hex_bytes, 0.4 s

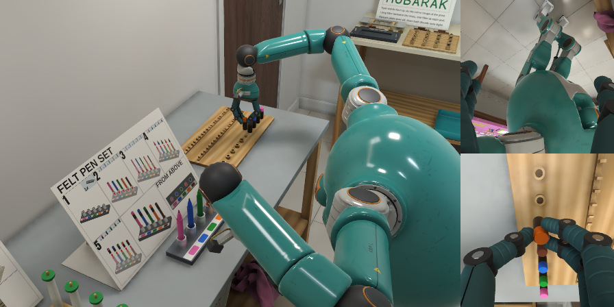R 53 793 1387, 1 100 0, -91 1 42, 6, tips 0 -11 144, 12 12 146, -12 12 146. L 74 678 630, 39 91 14, -36 1 93, 126, tips 0 75 145, 12 -74 147, -12 -74 147. Base. Camera 888, 0 56 83, 100 0 0

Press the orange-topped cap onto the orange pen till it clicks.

C6B74963480C7FC61DFFF8007F280D800800800800800800800800800800800800000800800800800800800800800800800800800
